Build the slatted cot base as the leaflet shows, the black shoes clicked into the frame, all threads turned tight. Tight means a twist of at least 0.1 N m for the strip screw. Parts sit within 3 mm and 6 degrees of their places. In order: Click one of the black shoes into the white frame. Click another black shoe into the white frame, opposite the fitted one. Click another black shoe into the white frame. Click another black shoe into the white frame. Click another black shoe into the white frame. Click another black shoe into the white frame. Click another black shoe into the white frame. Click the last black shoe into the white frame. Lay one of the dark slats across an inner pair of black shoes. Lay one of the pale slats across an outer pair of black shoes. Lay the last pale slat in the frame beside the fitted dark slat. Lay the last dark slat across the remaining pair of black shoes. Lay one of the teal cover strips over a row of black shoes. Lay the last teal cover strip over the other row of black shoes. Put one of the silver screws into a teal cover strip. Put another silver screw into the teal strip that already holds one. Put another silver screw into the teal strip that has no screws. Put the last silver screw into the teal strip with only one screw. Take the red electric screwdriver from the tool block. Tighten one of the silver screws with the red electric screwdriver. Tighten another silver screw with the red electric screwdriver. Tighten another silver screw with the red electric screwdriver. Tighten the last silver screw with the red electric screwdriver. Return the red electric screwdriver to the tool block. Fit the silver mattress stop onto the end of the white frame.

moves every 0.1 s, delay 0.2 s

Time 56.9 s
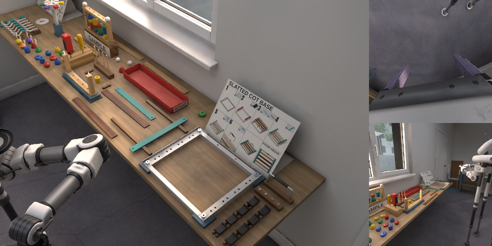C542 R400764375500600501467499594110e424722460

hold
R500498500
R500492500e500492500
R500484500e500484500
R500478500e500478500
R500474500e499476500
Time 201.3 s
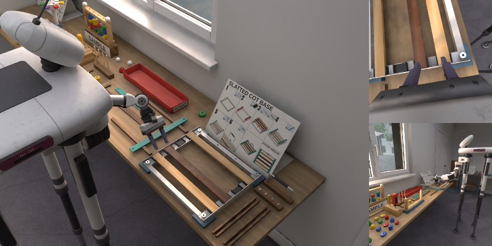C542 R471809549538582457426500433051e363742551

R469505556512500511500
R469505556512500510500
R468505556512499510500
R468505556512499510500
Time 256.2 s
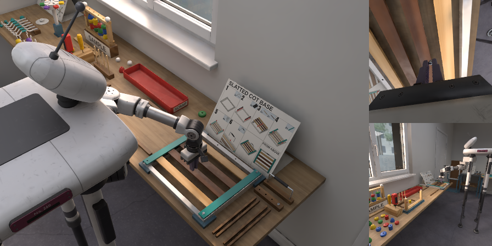C542 R505806512501600500426500433010e423726530

R440501522e442490475
R441502522e444490470
R442503522
R446507520
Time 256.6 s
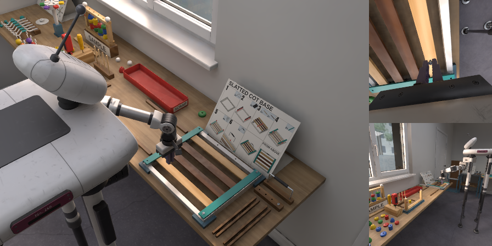C542 R479806521500600500426500433010e396721521

R453508518
R465508513
R477506508
R489503504
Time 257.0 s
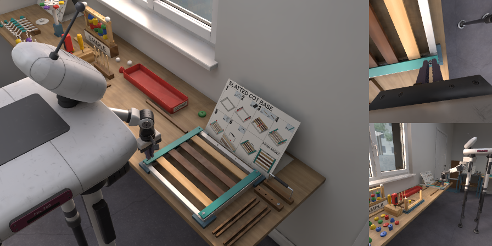C542 R457809529500600500426500433010e377717508

R497501502
hold
hold
R505503498
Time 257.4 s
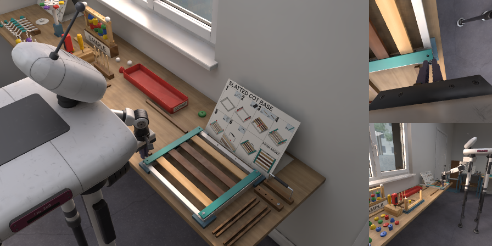C542 R453810531500600500426500433010e374717504

R509506496
R507507497
R502506499
R500505500
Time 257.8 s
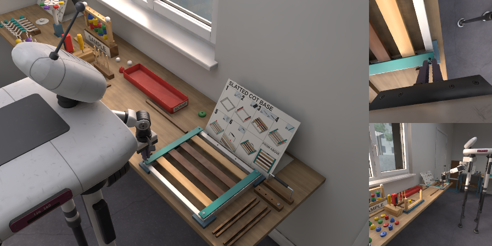C542 R455812530500600500426500433010e375718506

R500505500
R500504500
R499503501
hold
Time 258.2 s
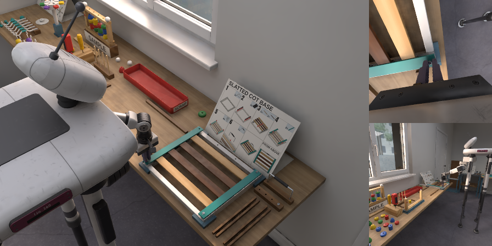C542 R456814530500600500426500433010e376719506

R499503500
R500502499
R501502498
hold
R502502498
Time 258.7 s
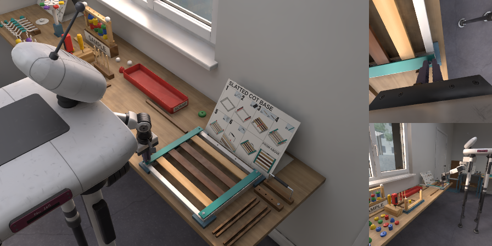C542 R456814530500600500426500433010e376720506

hold
hold
R501501499
R500500500500500500512
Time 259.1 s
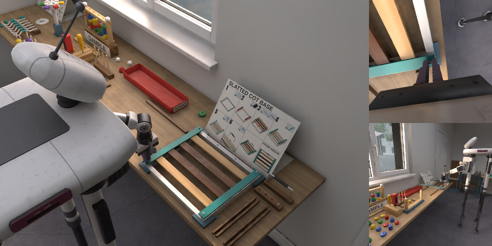C542 R456814530500600500426500433010e376720507

R499500500
hold
hold
R501499500
R505492498e500501500
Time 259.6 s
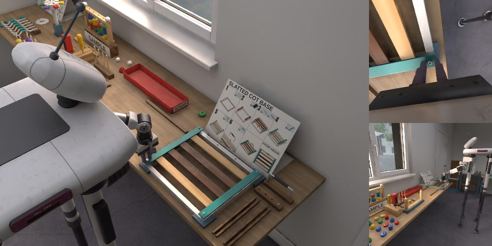C542 R455814530499600500426500433022e376719506

R513486495
R529488489
R544493483
R553497480
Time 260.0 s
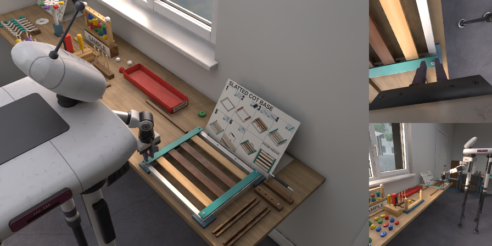C542 R462810527500600500426500433022e379719510

R555499479
R556500479500500499500
R557500479
R557500478e555515521
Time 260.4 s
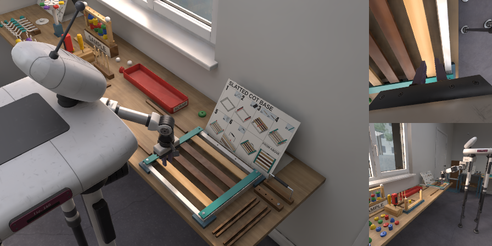C542 R482809520499600500426500433022e394722520

R557500478e559516516
R557500478
R557499479
R556500478
